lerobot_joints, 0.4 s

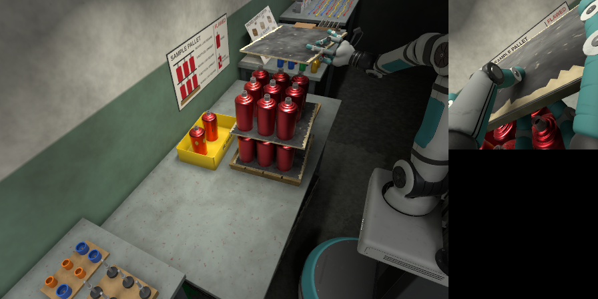R joints 64 6 120 121 62 44, 493 -441 541, 97 -24 10, 9 -2 -100, 6, tips 0 -10 146, 89 -30 145, 6 10 145, -5 10 146, -95 -33 143. Torso joints 590. Base. Camera 291 724 1040, 38 -62 -69, -89 -46 -8
{"j1.pos": 63.5, "j2.pos": 5.9, "j3.pos": 120.2, "j4.pos": 121.2, "j5.pos": 62.3, "j6.pos": 44.2, "grip.pos": 4, "thumb_x.pos": 0.0, "thumb_y.pos": -9.6, "thumb_z.pos": 145.8, "index_x.pos": 89.0, "index_y.pos": -29.9, "index_z.pos": 144.6, "middle_x.pos": 6.4, "middle_y.pos": 9.8, "middle_z.pos": 144.8, "ring_x.pos": -5.3, "ring_y.pos": 9.7, "ring_z.pos": 145.6, "little_x.pos": -95.3, "little_y.pos": -32.5, "little_z.pos": 142.6, "t1.pos": 590.2, "forward.pos": 0.0, "left.pos": 0.0, "turn_left.pos": 0.0}

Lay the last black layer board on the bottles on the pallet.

{"j1.pos": 59.7, "j2.pos": 0.8, "j3.pos": 125.0, "j4.pos": 117.1, "j5.pos": 69.3, "j6.pos": 46.3, "grip.pos": 11, "thumb_x.pos": 1.0, "thumb_y.pos": 21.4, "thumb_z.pos": 118.8, "index_x.pos": 89.7, "index_y.pos": -28.8, "index_z.pos": 144.6, "middle_x.pos": -1.1, "middle_y.pos": -12.2, "middle_z.pos": 129.8, "ring_x.pos": -1.3, "ring_y.pos": -16.3, "ring_z.pos": 129.5, "little_x.pos": -97.0, "little_y.pos": -31.4, "little_z.pos": 141.8, "t1.pos": 590.4, "forward.pos": 0.1, "left.pos": 0.2, "turn_left.pos": 0.0}
